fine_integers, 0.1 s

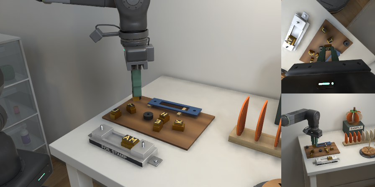R 503 111 877, 0 0 -100, -39 92 0, 17. Camera 688 -443 1144, -27 86 -43, 96 28 -4
50272,11075,87671,6324,-30772,-77,1701

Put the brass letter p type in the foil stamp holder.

50288,8408,87615,13201,-28484,-74,1
